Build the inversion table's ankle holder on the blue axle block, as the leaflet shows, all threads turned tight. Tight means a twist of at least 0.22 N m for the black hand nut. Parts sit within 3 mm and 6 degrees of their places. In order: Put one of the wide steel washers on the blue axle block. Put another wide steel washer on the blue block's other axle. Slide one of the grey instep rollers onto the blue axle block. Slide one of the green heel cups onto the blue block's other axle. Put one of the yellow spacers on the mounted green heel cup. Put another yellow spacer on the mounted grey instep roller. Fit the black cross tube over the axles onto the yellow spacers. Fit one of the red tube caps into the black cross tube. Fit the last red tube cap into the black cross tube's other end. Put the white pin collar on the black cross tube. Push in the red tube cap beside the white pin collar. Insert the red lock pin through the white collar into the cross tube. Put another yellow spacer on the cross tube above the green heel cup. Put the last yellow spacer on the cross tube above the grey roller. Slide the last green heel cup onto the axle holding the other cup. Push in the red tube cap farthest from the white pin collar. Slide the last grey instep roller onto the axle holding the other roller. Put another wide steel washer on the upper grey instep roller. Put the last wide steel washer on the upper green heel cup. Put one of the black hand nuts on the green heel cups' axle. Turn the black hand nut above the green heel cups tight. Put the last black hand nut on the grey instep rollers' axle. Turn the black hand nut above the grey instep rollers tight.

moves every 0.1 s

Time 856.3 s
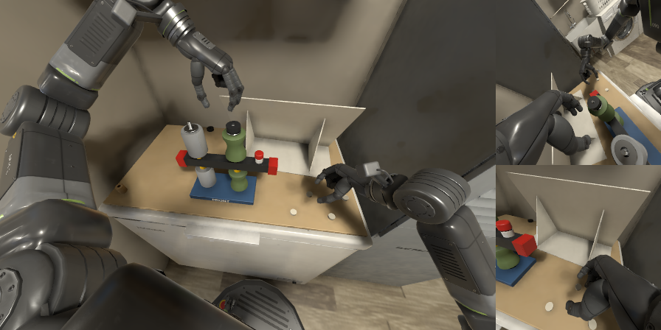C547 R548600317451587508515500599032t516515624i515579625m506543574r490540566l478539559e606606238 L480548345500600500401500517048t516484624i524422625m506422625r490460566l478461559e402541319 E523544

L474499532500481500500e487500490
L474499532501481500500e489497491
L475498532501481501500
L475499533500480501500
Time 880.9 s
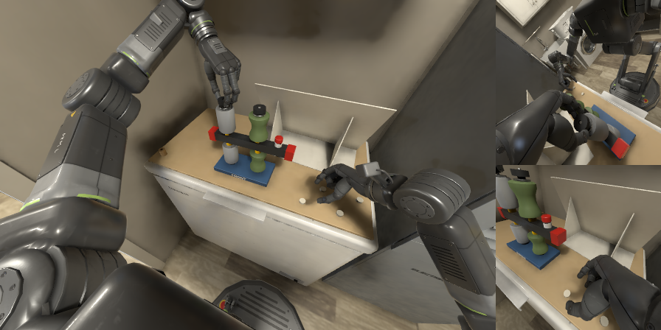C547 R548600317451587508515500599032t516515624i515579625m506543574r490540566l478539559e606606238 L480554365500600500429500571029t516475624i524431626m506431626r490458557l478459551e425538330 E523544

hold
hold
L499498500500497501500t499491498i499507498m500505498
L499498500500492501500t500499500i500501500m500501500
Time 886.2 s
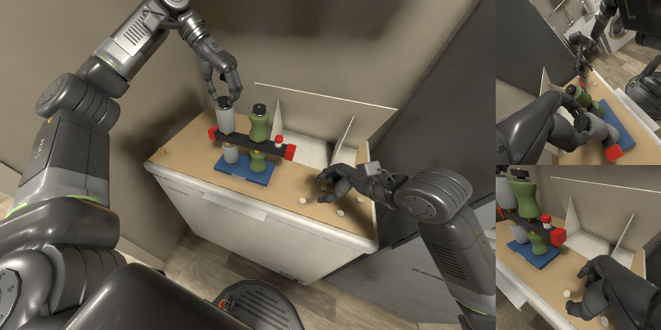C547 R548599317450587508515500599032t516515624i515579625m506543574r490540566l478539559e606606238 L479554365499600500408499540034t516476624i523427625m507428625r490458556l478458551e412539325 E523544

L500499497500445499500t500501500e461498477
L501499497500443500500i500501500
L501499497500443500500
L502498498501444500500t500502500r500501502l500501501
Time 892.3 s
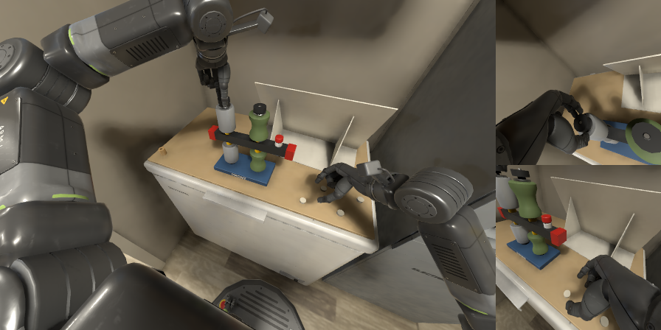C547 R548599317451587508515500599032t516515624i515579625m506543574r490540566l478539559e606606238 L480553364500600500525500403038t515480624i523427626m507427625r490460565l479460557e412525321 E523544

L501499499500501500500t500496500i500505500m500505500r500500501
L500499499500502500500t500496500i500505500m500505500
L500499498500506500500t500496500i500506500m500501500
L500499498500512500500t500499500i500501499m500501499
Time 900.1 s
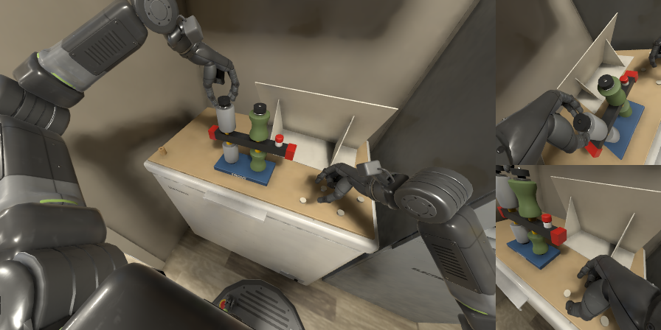C547 R548599317451587508515500599032t516515624i515579625m506543574r490540566l478539559e606606238 L480554364499600499429499430039t516480625i524426626m506426626r490459558l478459552e398535315 E523544

L502498498500443500500i500501500m500501500r500501507l500501504
L502499498500443500500l500501503
L502499499500445500500r500500504l501503504e529477512
L502498499500454500500t499500500r500500502l501502503
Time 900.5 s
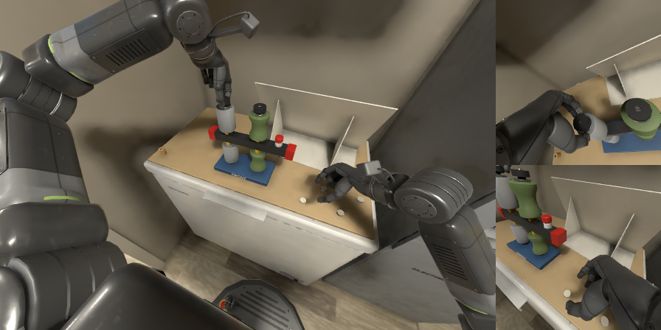C547 R548599317451587508515500599032t516515624i515579625m506543574r490540566l478539559e606606238 L480554364501600500500500400039t516480625i524426626m506426626r490460564l479461557e405528318 E523544

L501498499500464501500r500500502
L500499499500480501500l500500501
L500499499l500500501
L500499499500499500500
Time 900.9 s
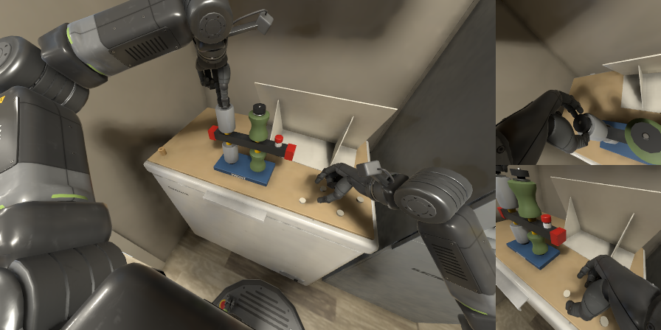C547 R548599317451587508515500599032t516515624i515579625m506543574r490540566l478539559e606606238 L480554364500600500525500403039t515480625i524426626m506426626r490460566l479462559e412525320 E523544

L500499498l500499501
hold
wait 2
Lt500495500i500506500m500506500
L500499499500502500500
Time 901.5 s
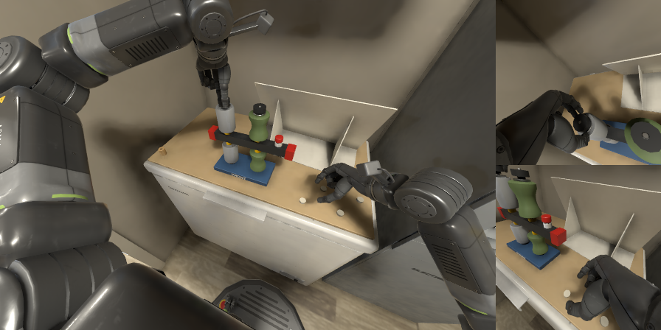C547 R548599317451587508515500599032t516515624i515579625m506543574r490540566l478539559e606606238 L480554364500600500525500403036t515479625i524428626m506428626r490460566l478461559e412525320 E523544

L500499499500506500500t500495500i500506500m500506500
L500499498500512500500t500498500i500500499m500500499
L500499497500525500500t501493498i499504499m500504498r500500499
L500499498500537500500t501487497i499508498m500507497r500500497l501500497e475512489
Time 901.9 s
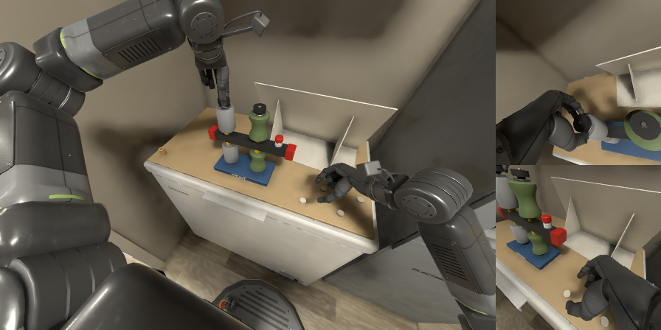C547 R548599317451587508515500599032t516515624i515579625m506543574r490540566l478539559e606606238 L480554364500600499505499400031t515475624i524429625m506430626r490460566l478461559e408527319 E523544

L499499498500547500500t501484496i499511498m500510497
L500499498500552500500r500500497
L500499499500554499500t500485496r500500497l501500498
L500499499500555499500l500500498
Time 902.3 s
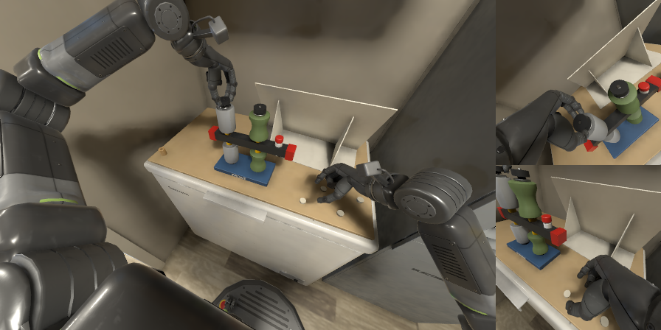C547 R548599317451587508515500599032t516515624i515579625m506543574r490540566l478539559e606606238 L480554364499600499446499416028t516474624i525431625m506431625r490460562l479461557e399534315 E523544

L499498499500555500500r500500497l500500498
L500499499500555500500r500500497l500500498e512505510
L500499499500555500500
L500498499500555500500r500499498l500499498
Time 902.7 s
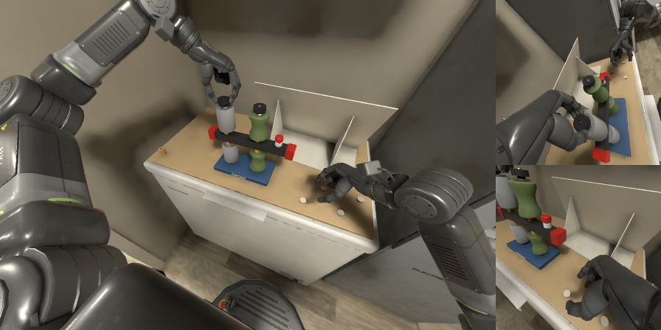C547 R548599317451587508515500599032t516515624i515579625m506543574r490540566l478539559e606606238 L480554364499600499401499489028t516474624i525431626m506431625r490460559l479461554e403537319 E523544

L500499499501555500500
L500499499501553499500e543494521
L500498499500545500500r499499499l500499499
L501498499500533500500
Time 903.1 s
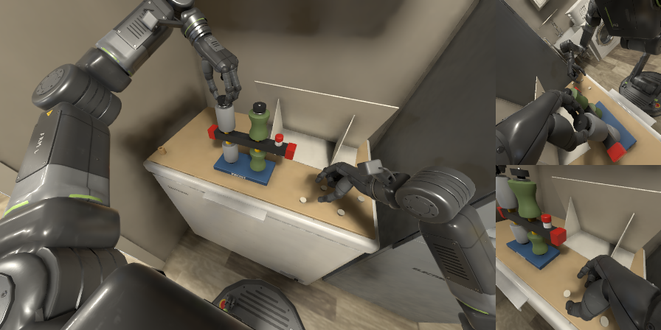C547 R548598316451587508515500599032t516515624i515579625m506543574r490540566l478539559e606606238 L479553364500600500416500553028t516474624i525431626m506431625r491459558l479460552e419535327 E523544

L500499499500518500500
Lr500499499l500499499
L500498498501501501500
hold
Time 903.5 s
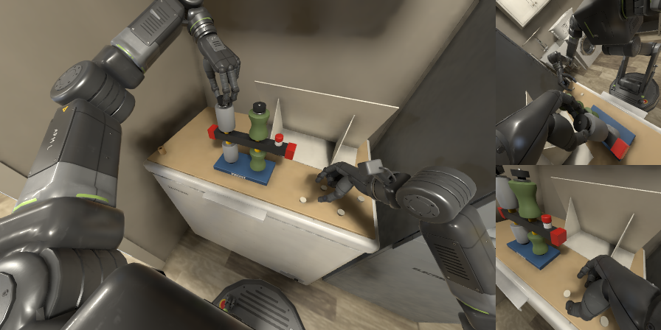C547 R548598316451587508515500599032t516515624i515579625m506543574r490540566l478539559e606605238 L480553364500600500430500571028t516474624i525431626m506431625r490458556l478458551e424535329 E523544

Lt499488497i498507498m500506498r500499500
L500498499500497500500t500496499i499502499m500502499r499500500
L500498499500492500500t500501500i500499500m500499500r500501500
L500499499500478500500t500501500i500499500m500499500r500501500
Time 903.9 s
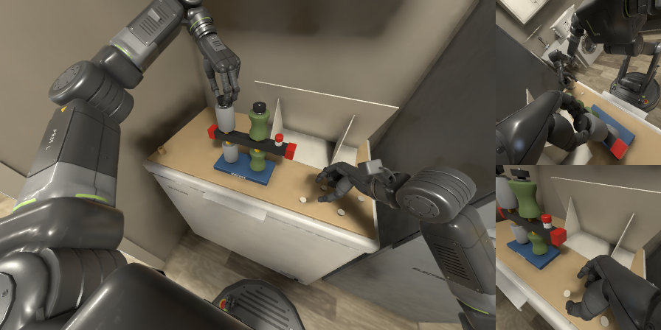C547 R548598316451587508515500599032t516515624i515579625m506543574r490540566l478539559e606605238 L480553364500600500428500569030t515475624i524430625m506431626r490458556l478458551e423535328 E523544

L500499498501464500500t500502500i500498500m500498500
L499499498501453500500t501502500i500498500m500498500e457502481
L499498498500447500500t501503500i500497500m500497500
L500498497500444499500t500502500
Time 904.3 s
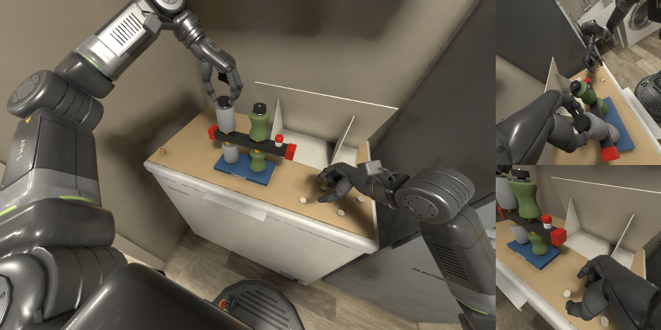C547 R548599316451587508515500599032t516515624i515579625m506543574r490540566l478539559e606606238 L479554365499600500401499511036t516478624i525427626m506428626r490459556l478458551e407537321 E523544

L501499497500444499500t500501500
L502499498500445499500e479493483
L502498498500446500500r500501502l500500503
L502498498500446500500r500501506l501502505
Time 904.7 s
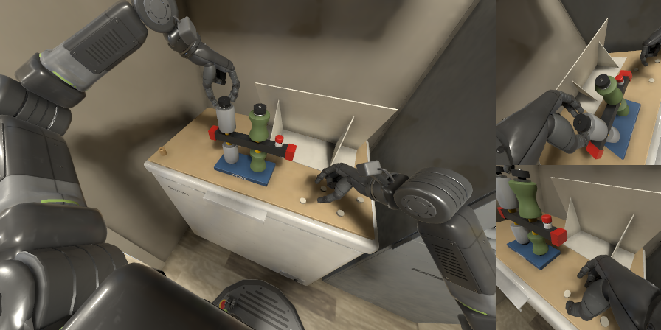C547 R548599317451587508515500599032t516515624i515579625m506543574r490540566l478539559e606606238 L480554364499600499422499437038t516479624i524426626m506426626r490459557l478458551e398535315 E523544

L502499498500444500500r500501505l501503505
L502499498500443500500t499500500i499500500l501502504e518480507
L502498499500444500500r500500502l500500503
L501498499501453500500r500500502l500500502
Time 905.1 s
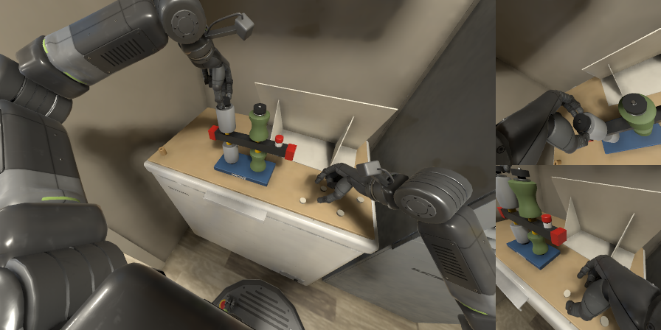C547 R548599317451587508515500599032t516515624i515579625m506543574r490540566l478539559e606606238 L480554364501600499492499400038t515479624i524426626m506426626r490460562l479461557e405528317 E523544

L501498499501465501500r500500502l500500502
L500499499500480501500r500500502
Li500501500r500500502
Lr500500502
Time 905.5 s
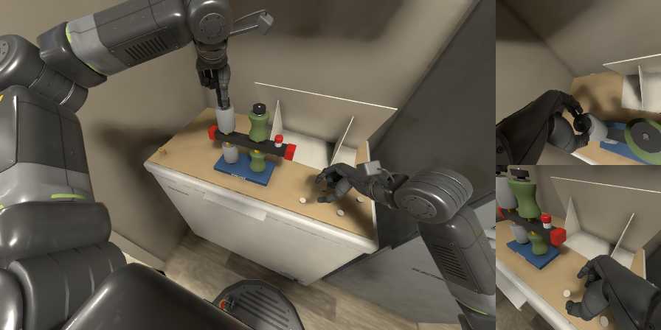C547 R548599317451587508515500599032t516515624i515579625m506543574r490540566l478539559e606606238 L480554364500600500525500403038t515479624i523426626m506426626r490460564l478461559e412524320 E523544

hold
Lt500498500i500503500m500503500
L501499498500501500500t500495500i500505500m500506500
L501499498500502500500i500506500
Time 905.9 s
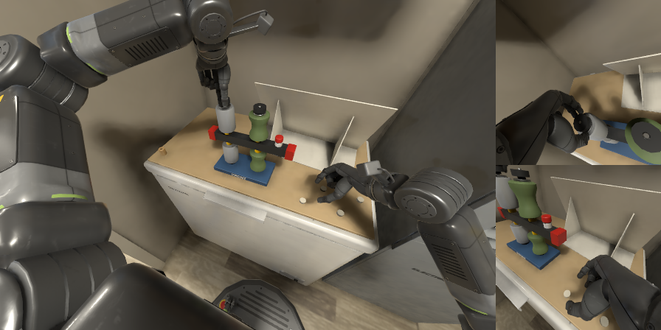C547 R548599317451587508515500599032t516515624i515579625m506543574r490540566l478539559e606606238 L480554364500600500525500403034t515477624i524429626m506429626r490460566l478461559e412524320 E523544

L500499498500506500500t500496500i500501500m500501500
L500499498500511500500t501500500i500502499m500502499e491502496
L500499498499523500500t501490497i499507498m500507497r500500499
L500499498499536500500t502478494i499513497m500513496r500500497l501500497
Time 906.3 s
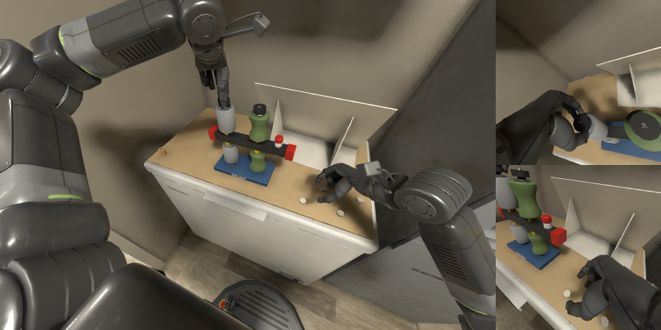C547 R548599317451587508515500599032t516515624i515579625m506543574r490540566l478539559e606606238 L480554364500600499507499400030t516475624i524430625m506430626r490460566l478461559e408526319 E523544

L500499498500546500500t502473491i498516496m500515495
L500499498500551499500t502471490i498517495m500516494r500500497e477517489
L500499498500555499500r500500497l501500498
L500499498500555499500l500500498
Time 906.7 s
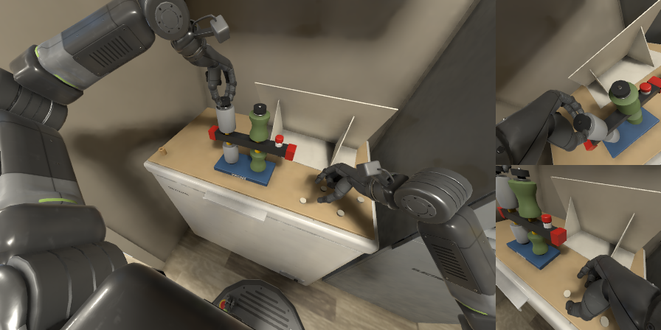C547 R548599317451587508515500599032t516515624i515579625m506543574r490540566l478539559e606606238 L480554364499600499440499420027t516473624i524431625m506431625r490460562l479461556e399533314 E523544

L500499498500556500500r500500497l500500498
L500499499500555500500r500500497l500500498
L500499499500555499500e521502516
L500499499500555499500r500499498l500499498
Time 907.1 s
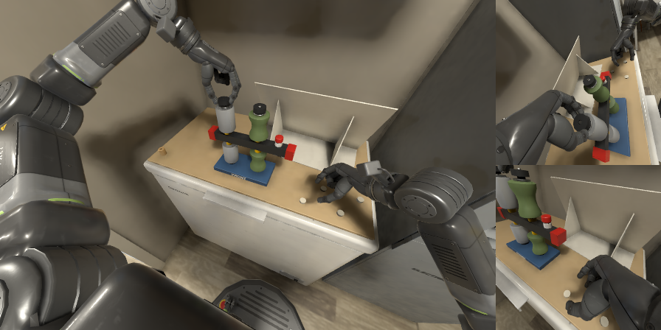C547 R548599317451587508515500599032t516515624i515579625m506543574r490540566l478539559e606606238 L480554364499600499403499477027t515473624i525431625m506431625r490460559l479460554e403537318 E523544

L500499499501555500500
L501499499501554500500
L501499499500546500500r500499499l500499499
L500499498500535500500e533495512
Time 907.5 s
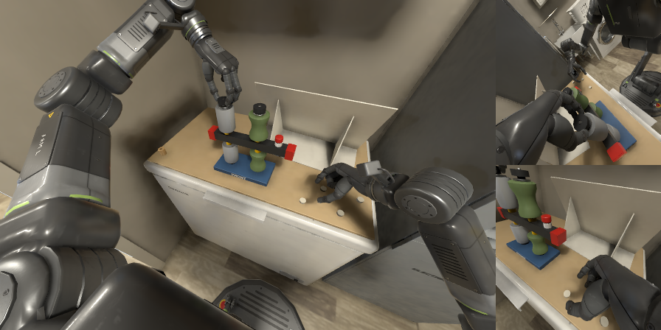C547 R548599316451587508515500599032t516515624i515579625m506543574r490540566l478539559e606606238 L480554365500600500418500558027t515473624i525432625m506431625r490459557l478459552e419536327 E523544

L500498498500520500500
Lr499499499l500499499
hold
hold
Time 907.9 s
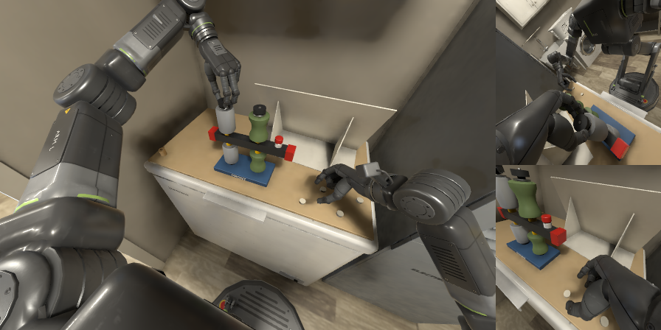C547 R548600317451587508515500599032t516515624i515579625m506543574r490540566l478539559e606606237 L480555365500600500430500571027t515473624i524432625m506431625r490458556l478458551e424536329 E523544

Lt502477492i498512497m499512496r500499500
L500498498501497501500t501491498i499505499m500505499
L500498498500490501500t500501500i500499500m500499500r500501500
L500499498500482500500t500501500i500499500r500501500
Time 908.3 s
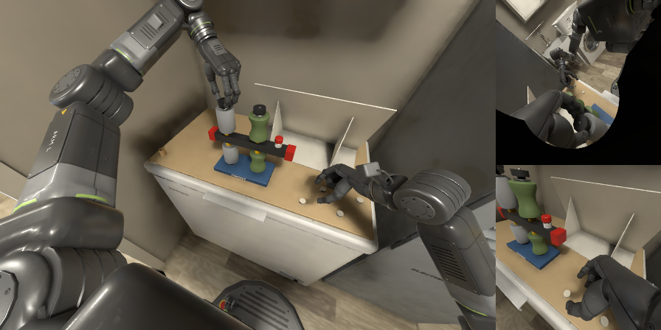C547 R548600317451587508515500599032t516515624i515579625m506543574r490540566l478539559e606606238 L480555365499600500424499564030t514476624i525431625m506430626r490458556l478458551e422536328 E523544

L499499499500468500500t501501500i500498500m500498500e470501488
L499499499501456500500t501501500i500498500m500498500
L499499498500450500500t501503500i500496500m500496500
L500497498501448499500
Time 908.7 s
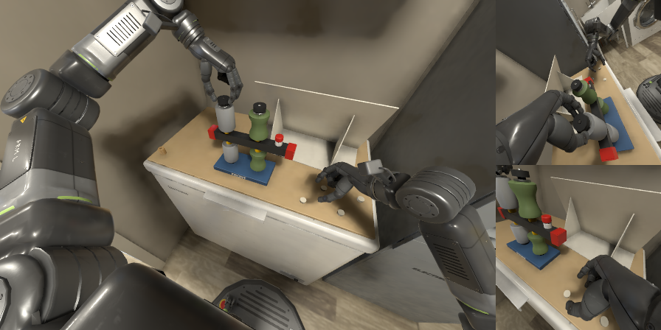C547 R548598316451587508515500599032t516515624i515579625m506543574r490540566l478539559e606605238 L479554364498600500400498507036t515478624i525427625m506426626r490459556l478458551e408536322 E523544

L501498498501448499500
L501499497500448499500t500502500i499501500m500501500r500501502l500500503e476496482
L502499497500448500500t500501500i499501500r500501506l500501504
L502498497500448500500r500501505l501503506
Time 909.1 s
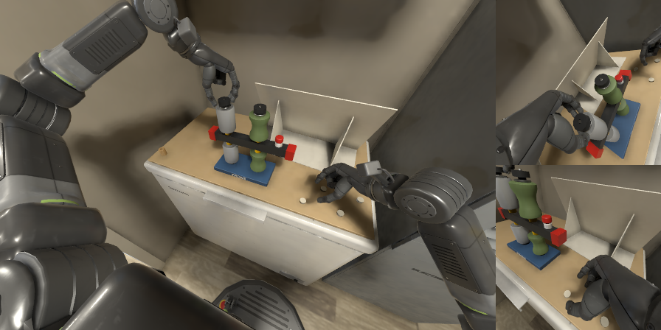C547 R548599317451587508515500599032t516515624i515579625m506543574r490540566l478539559e606606238 L480554364499600500423499437038t515480624i524427625m506427626r490460560l478459554e398535315 E523544

L502499498500448500500l500501503e503486498
L502499499500449499500r500500502
L502498499500448500500r500500502l500500502
L502498499500449500500r500500502
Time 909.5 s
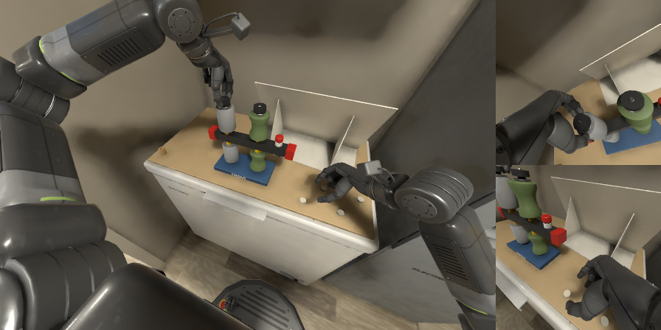C547 R548599317451587508515500599032t516515624i515579625m506543574r490540566l478539559e606606238 L480554364500600499476499403038t515480624i524427625m506427626r490460563l478460557e402529316 E523544

L502498499501457500500r500500502e527480510
L501499499500467500500r500500502
L500498499500481500500r500500502l501500501
hold
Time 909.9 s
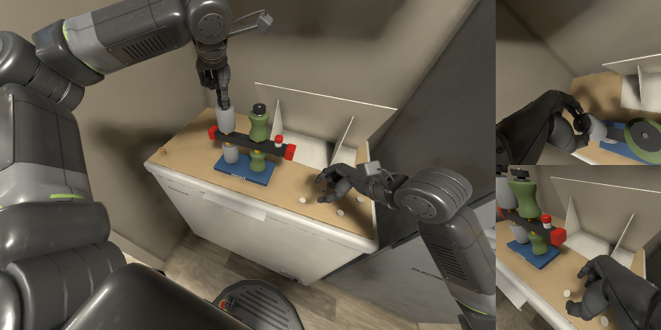C547 R548599317451587508515500599032t516515624i515579625m506543574r490540566l478539559e606606238 L480554364501600500525500403038t515480624i524427625m506427626r490460565l479460559e411523319 E523544

hold
Ll500501501
hold
hold
L501499498500501501500t500495500i500505500m500506500
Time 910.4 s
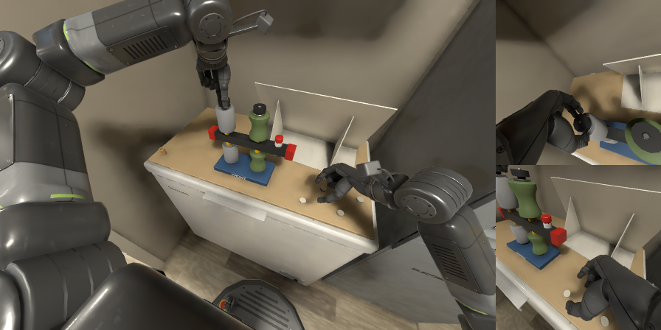C547 R548599317451587508515500599032t516515624i515579625m506543574r490540566l478539559e606606238 L480554364500600500525500403038t515480624i524427625m506427626r490460566l478461560e411523319 E523544

L500500498500503501500
L500500498500506500500i500505500m500501500
L500499498500512500500t500496500i499500500m500500499
L500499498500524500500t500495499i499504499m500505498
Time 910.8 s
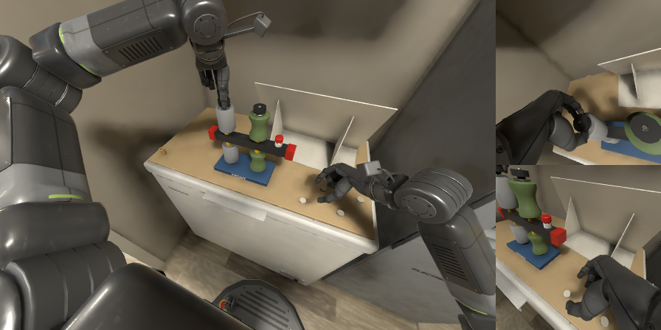C547 R548599317451587508515500599032t516515624i515579625m506543574r490540566l478539559e606606238 L480554364500600500516500401031t515475624i524430626m506429626r490460566l478461560e410524319 E523544

L500499498500537500500t501484496i499510498m500512497r500500498l501499498
L499499498499547500500t501478493i499514496m500515495r500500497e472518488
L499499498500553500500t501476492i499515496m500515495l501500497
L499499498500555499500t501473491i498515496m499516494r500500497l500500497
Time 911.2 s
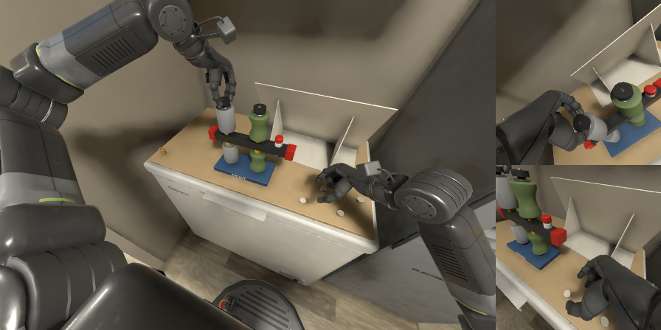C547 R548599317451587508515500599032t516515624i515579625m506543574r490540566l478539559e606606238 L480554364499600500446499416028t516473624i524431625m507430626r490460563l479461557e400531315 E523544

L499498499500555499500t502472490i498516496m499517494r500500497
L500498499500555499500r500500497l500500498
L500499499500556500500i498516495r500500497l501499498e513504511
L500499499500555500500
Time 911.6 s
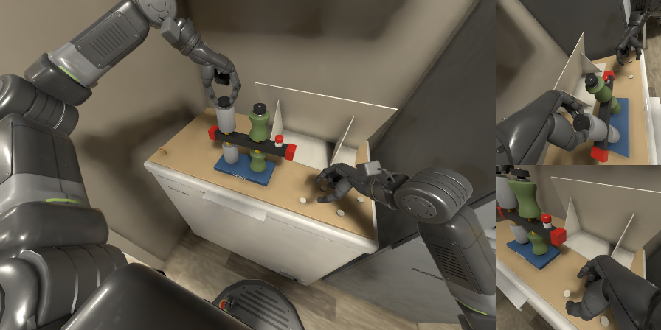C547 R548599317451587508515500599032t516515624i515579625m506543574r490540566l478539559e606606238 L480554364499600500402499479027t516474624i524432625m506431626r490460559l479460554e400536317 E523544

L500498500500554500500t501472489i498515495r500499497l500499498
L500499500500555499500t501475491i498513496m500514495l500500498
L500499499500553499500t500479493i498511497m500512496l500500498e543497522
L500498499500545500500t500476492i498512497m499514495r500499499l500499498
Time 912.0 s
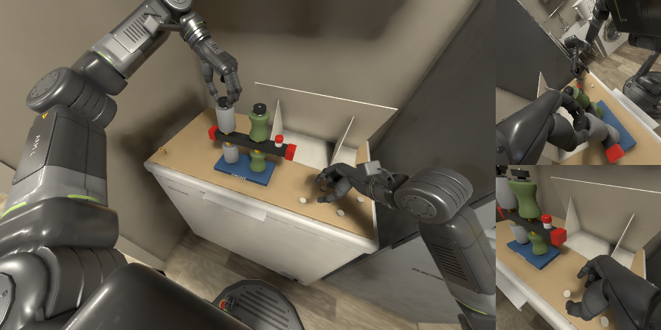C547 R548599317451587508515500599032t516515624i515579625m506543574r490540566l478539559e606606238 L480555365500600500416500553028t516474624i524432625m506431626r490459557l479459552e415537325 E523544

L501498499500533501500t501473490i498514496m499515494
L501498499501518500500t501476492i498512497m500514495r499499499
Lt501473490i498514496m500515494r499499499
Lt501471489i498515495r499498499
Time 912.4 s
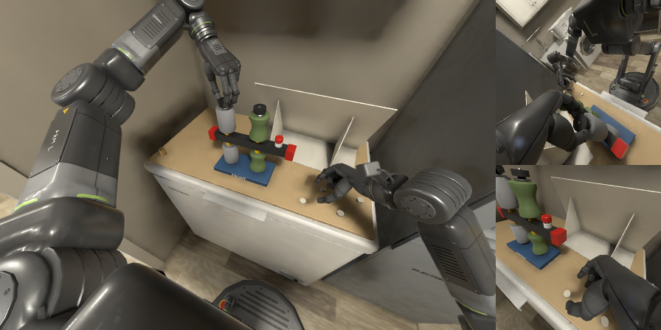C547 R548599317451587508515500599032t516515624i515579625m506543574r490540566l478539559e606606238 L480555365501600500430500571028t516474624i524432625m506431625r490458556l478458551e424536329 E523544

L500498499500500501500t500478493i499511497m499512496
Lt499480494i499510497m500511496
hold
hold
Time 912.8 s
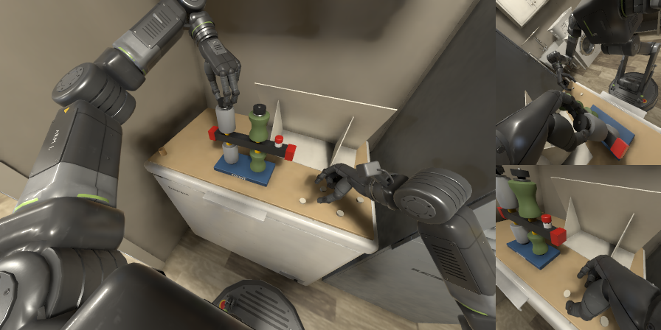C547 R548599317451587508515500599032t516515624i515579625m506543574r490540566l478539559e606606238 L480555365500600500430500571028t516474624i524432625m507431626r490457556l478458551e424536329 E523544

L500498499500499500500t499490497i499505499m500506498
L501498499500497500500t501500500i499500500m499500500
L501498499500491500500t500501500i500499500m499499500
L500498499501482500500t500501500i500498500m499499500
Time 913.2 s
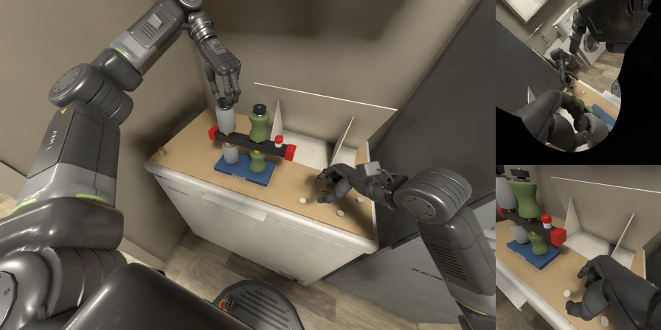C547 R548599317451587508515500599032t516515624i515579625m506543574r490540566l478539559e606606238 L480554365500600500424500565032t516476624i524430625m506429626r490457556l478458551e423536328 E523544

L499499498501468500500t500501500i500498500m500498500e468502488
L499499497500456500500t500502500i500498500m500497500
L499499497500450500500t500503500i500497500e458501478
L500498498500449499500t500503500
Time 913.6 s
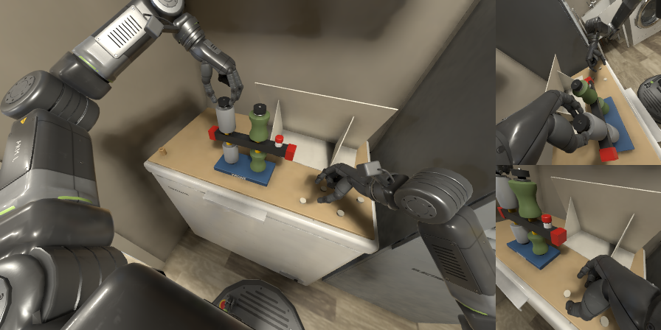C547 R548599317451587508515500599032t516515624i515579625m506543574r490540566l478539559e606606238 L480554364499600500401499516036t516478624i524427626m506427626r490457556l478458551e408536322 E523544

L501499498500448499500i500499500r500501502l500501501
L502498498500448500500r500502506l501502505
L502499497500448500500r500501504l500502504e486492487
L502498497500449500500r500501506l501501506
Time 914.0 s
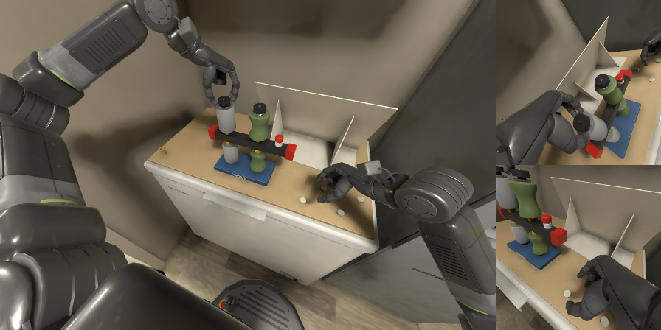C547 R548599317451587508515500599032t516515624i515579625m506543574r490540566l478539559e606606238 L480554364499600500417499444039t516480624i524426626m506426626r490459560l478460554e398535315 E523544

L501498498500449500500t499500500i499501500r500501505
L502499499500449500500l501500504e513482504
L502499499501448500500l500500502
L502498499501450500500r500500501
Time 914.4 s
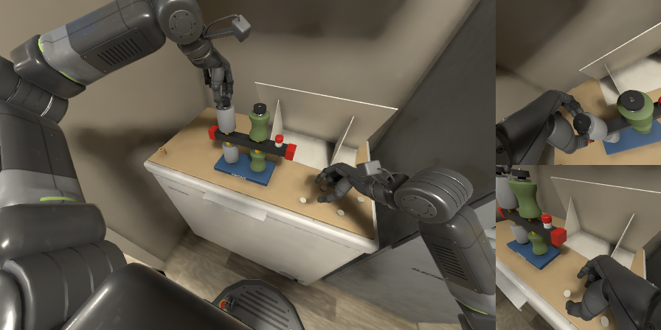C547 R548599317451587508515500599032t516515624i515579625m506543574r490540566l478539559e606606238 L480554364500600499476499403038t515480624i523427626m506426626r490460565l479461559e402528316 E523544

L502498498500456500500
L501499499500467500500e524484508
L500499499500482500500
L500498499500494500500
